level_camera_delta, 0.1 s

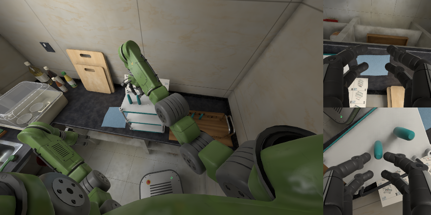R -135 493 460, 0 100 0, -78 1 62, 21, tips 18 -18 146, 18 19 147, -18 15 145, -18 -15 145. L -484 652 219, 2 97 23, -99 0 11, 32, tips 18 24 146, 18 -24 147, -18 -24 146, -18 24 146. Base. Camera 899, 0 81 58, 100 0 0

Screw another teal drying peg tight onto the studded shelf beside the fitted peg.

R491498504500438500499t500500500i500500500m500502501r500498501 L500500500500500500501t500500500i500500500m500500500r500499500 B500500500
